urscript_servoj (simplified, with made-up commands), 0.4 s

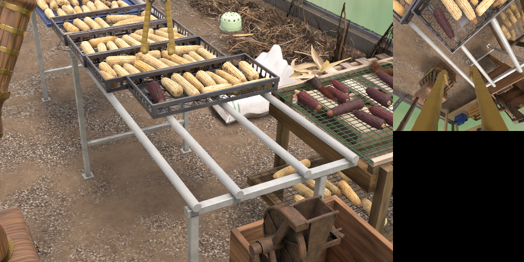R joints -27 26 79 -8 88 -29, 778 332 1136, -14 -22 -97, 84 -54 0, 75. Camera 63 -1459 1923, 38 77 -51, 90 -44 0
servoj([-0.4639, 0.4579, 1.3780, -0.1343, 1.5279, -0.5110])
rq_move(118)

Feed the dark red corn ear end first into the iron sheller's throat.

servoj([-0.5601, 0.5740, 1.2497, -0.1886, 1.5614, -0.6398])
